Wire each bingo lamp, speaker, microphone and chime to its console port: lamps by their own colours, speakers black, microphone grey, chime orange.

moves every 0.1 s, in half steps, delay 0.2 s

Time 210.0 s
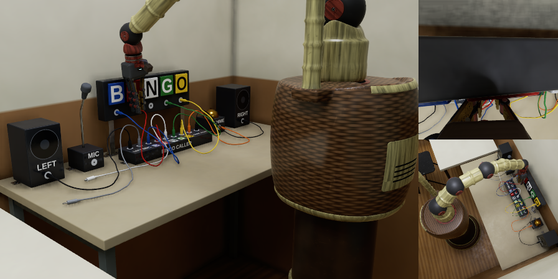C516 R435587673504599515565486575020e509463614

hold
R504488497
R508480493
R519468480499494502500
R535462466497486501500
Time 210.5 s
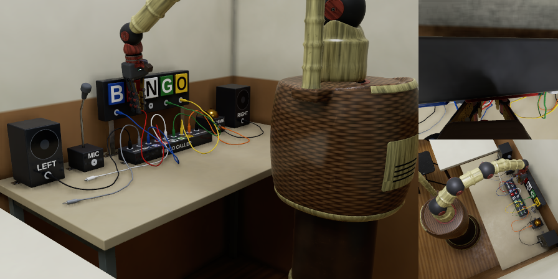C516 R435587673504599514565486575020e509462614

R549456446497478501500
R559456429496470503500
R553468410496460503500
R537480396495454502500
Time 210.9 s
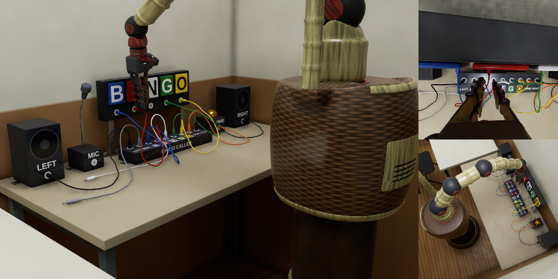C516 R441580667502599514558488580020e514451610

R509496382493452501500
R483502379493452501500
R466510372495452502500
R460510372495452502500
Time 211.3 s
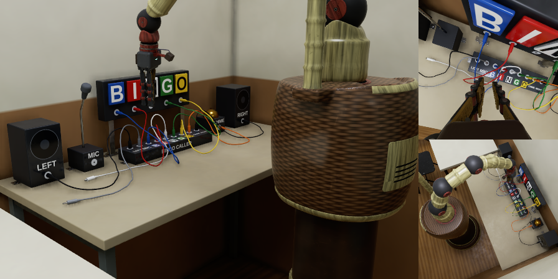C516 R449576646496599511531491595020e521437600

R457514373493452501500
R453518382492452503500
R443532401494450504500
R432546425494450504500
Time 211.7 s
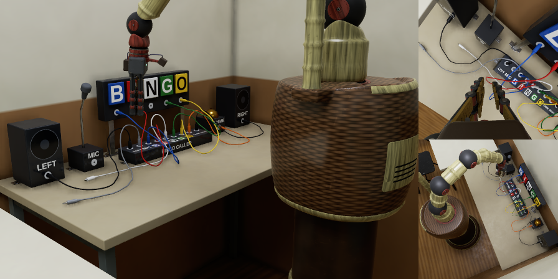C516 R440579619492600505497494600020e517436589

R420564450494452504500
R412578471493452505500
R411588477493452505500
R418588476493454505500
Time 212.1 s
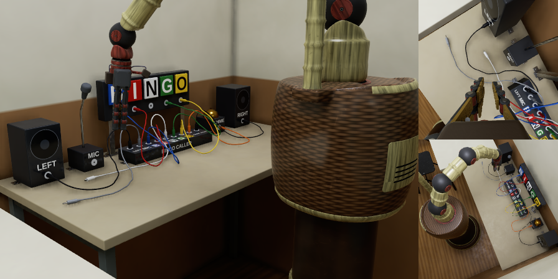C516 R426588603490600499462498593020e507447584

R432578471496458505500
R448562470497466505500
R467542473497476505500
R483526481497486505500
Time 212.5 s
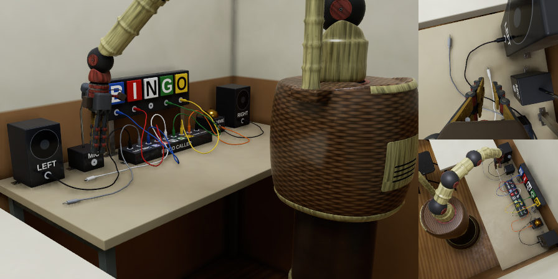C516 R409607597491599491434501575020e495470584

R493510492498494504500
hold
hold
hold
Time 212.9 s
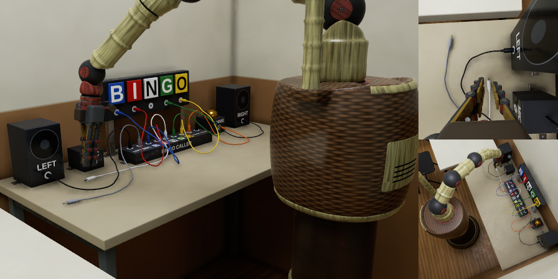C516 R404614593490599488426501567020e492479583

R510508507503498499500
R516522517506498496500
R524538523507498495500
R522544524507498495500
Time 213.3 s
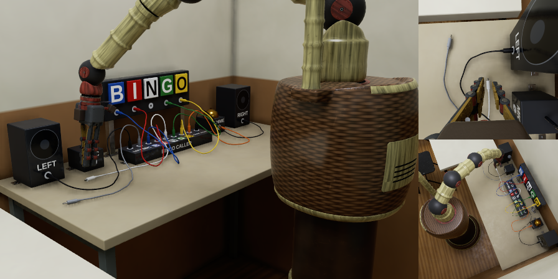C516 R404614593490599489425500566020e492479583

R516542517504498495500
R508536506
R504526500
R504516497502500501500
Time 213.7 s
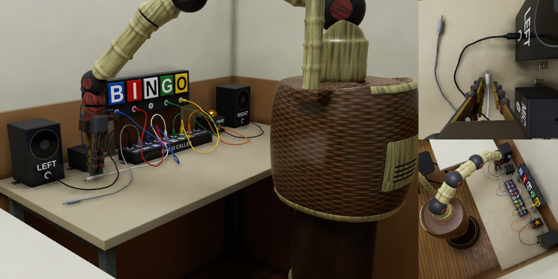C516 R408624598495600493424501565020e490486584

hold
R503506499499500502479
R503506499499500502500
hold
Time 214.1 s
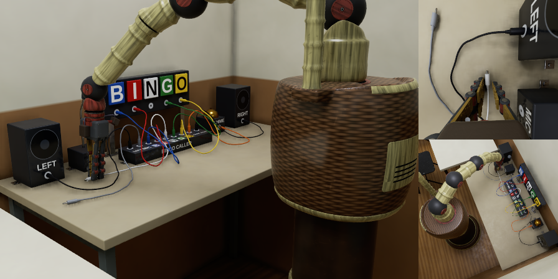C516 R408627598495600493424501565020e490490584

hold
hold
hold
hold
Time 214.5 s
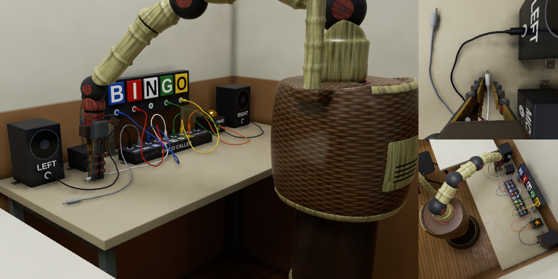C516 R408627598496600493424501565017e490490584

hold
hold
hold
hold
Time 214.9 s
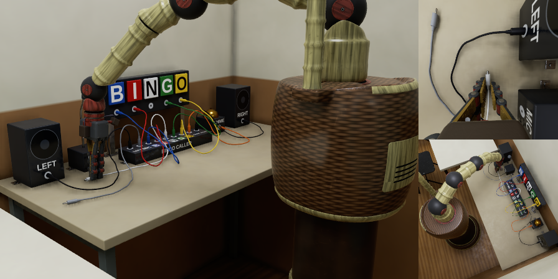C516 R408627598496600493424501565010e490490584

hold
R502494501e502512501
R504482502e504502500
R509458500499502502500
R517432497500506500500
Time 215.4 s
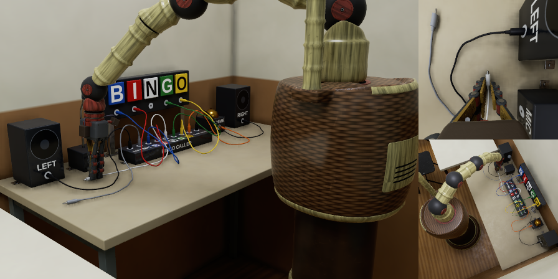C516 R408627598495600493424501565010e490490584

R538416494500514500500
R557406492501524498500
R573402491501532498500
R587404491499538497500
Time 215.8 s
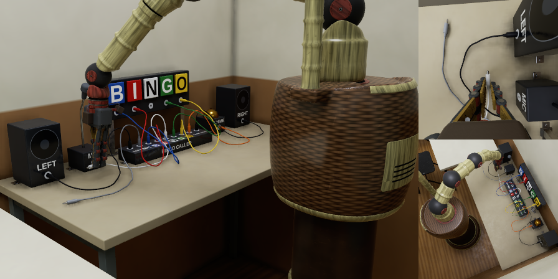C516 R411617598494600493427500569010e494477584

R595410497499544497500
R596414509499546497500
R593428532497546496500
R587442558497546496500
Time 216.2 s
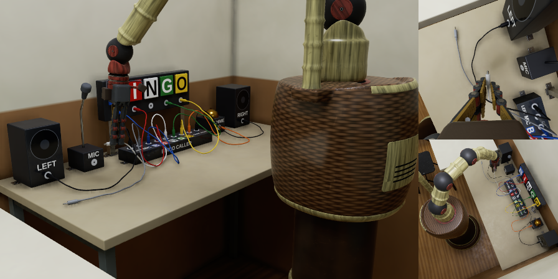C516 R430595596491600496452499588010e505452582

R579458589499548497500
R571468610499548497500
R568476620499548497500
R567478624502548496500
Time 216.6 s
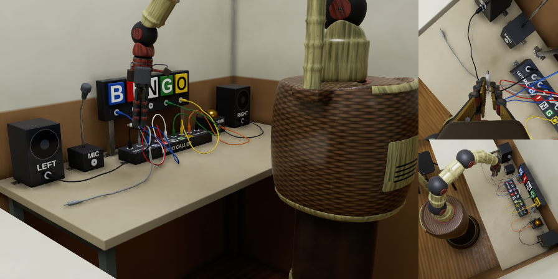C516 R447585610491600498483501599010e518438586

R561482625504548497500
R551484627503548499500
R534492630501546498500
R518498636501546498500
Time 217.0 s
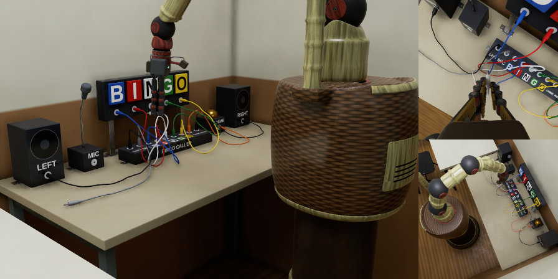C516 R460581636492600500517501598010e526434598

R502508637501546498500
R490512635503546499500
R481514622503540499500
R473514605502530501500
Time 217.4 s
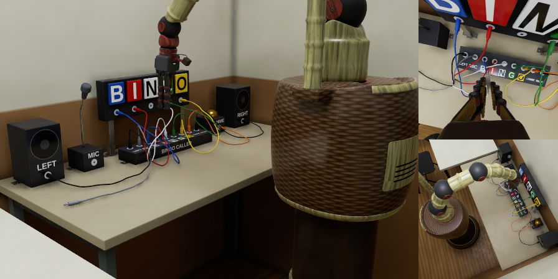C516 R462582663493600502549501587010e528440611

R473514578504520502500
R476512555504512502500
R480506532
R485502517
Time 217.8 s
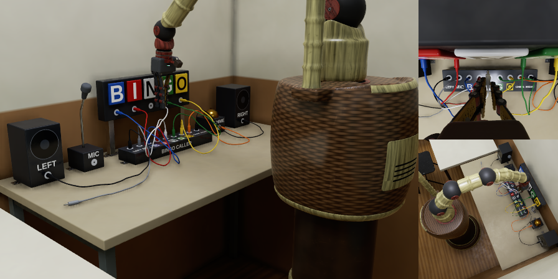C516 R457585682494600504564501577010e524452623

R494500508
hold
hold
hold
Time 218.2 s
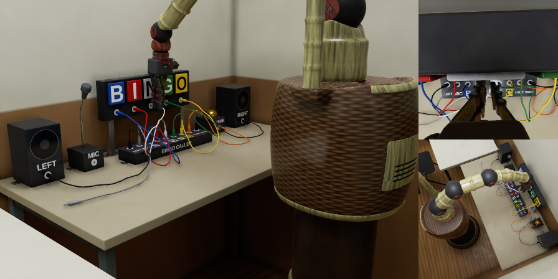C516 R453587687494600505566500575010e522456625

R499496502
R495496506
R491496509
R491496509
R492496507504500497500
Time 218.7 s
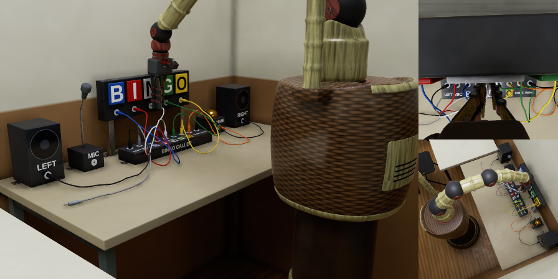C516 R453587688494600505566500575010e521457625

R492494507509500495500
R488492510512500495500
R485490513512500497500
R483490516512500499500
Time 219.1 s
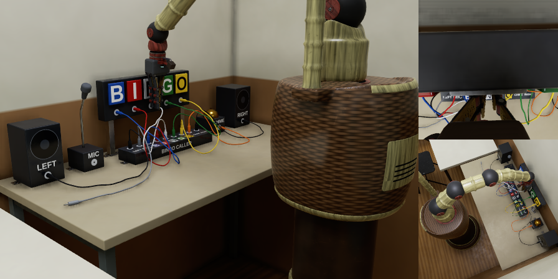C516 R451587689497600507566497575010e519459625

R482488518511500501500
R483488516511500501500
R487488514511500501500
hold
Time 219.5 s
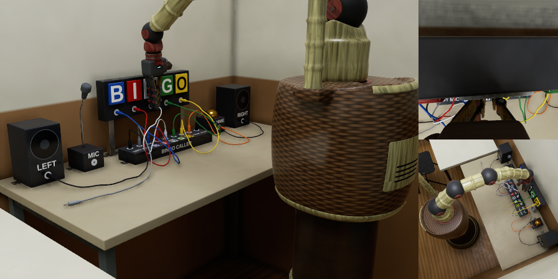C516 R449587690501599513566490575010e517462624

hold
R496490507504500502500
R501492503503500499500
R504494500
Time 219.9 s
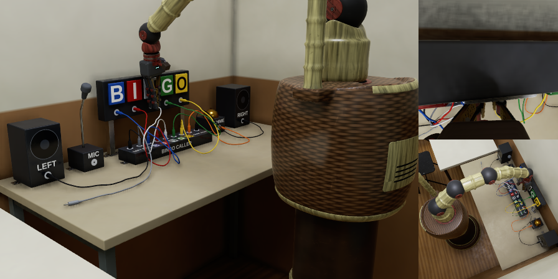C516 R449587690503599516565486574010e516462623

R506496496500500500500
hold
R506496496
hold
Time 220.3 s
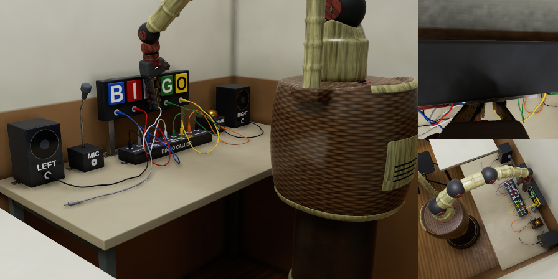C516 R449587690504599516565485574010e516461623

hold
R508496497498500499510
hold
hold
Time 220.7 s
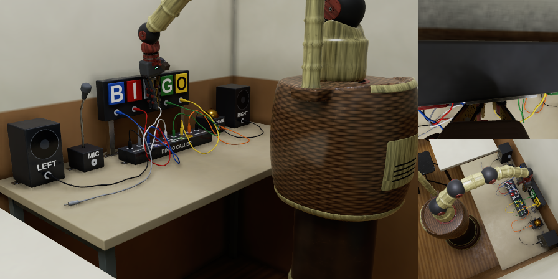C516 R449587690504599516565485574010e516461623

hold
hold
R503496499
hold
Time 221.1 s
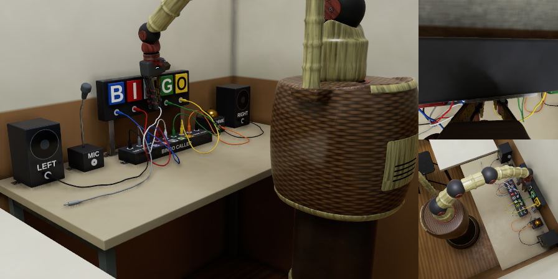C516 R450587690504599515565486575018e516460623

hold
hold
hold
hold
